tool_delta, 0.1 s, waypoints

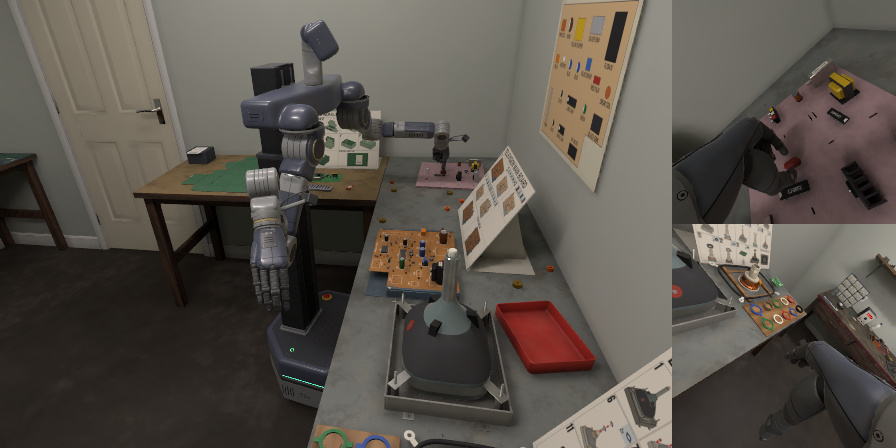R -148 524 717, 0 100 0, 14 0 -99, 96, tips 15 -12 123, 21 106 124, 4 106 125, -13 107 122, -28 104 102. L 473 662 1806, 0 100 0, -27 0 -96, 12, tips 15 -28 125, 15 -66 125, 7 -43 74, -10 -40 66, -22 -39 59. Base. Camera 1443, -3 46 89, 100 6 0

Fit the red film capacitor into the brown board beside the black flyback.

R499501501500500500500 L501499512500500500501t500500500i501500500m500500500r500500500l501500500 B500499500
